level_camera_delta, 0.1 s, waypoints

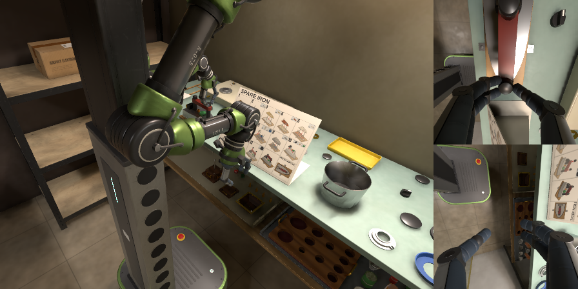R 97 611 667, 22 95 22, 67 -31 67, 49, tips 0 -34 146, 12 32 147, -12 32 147. L -14 629 1242, 0 100 -1, 77 0 64, 18, tips 0 20 145, 12 -16 147, -12 -15 147. Base. Camera 775, 3 59 81, 100 -4 0

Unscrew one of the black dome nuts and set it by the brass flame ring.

R501500500500500500501t500500500i500500500m500500500 L500500500500544500504t500502500i500498500m500498500 B500500500
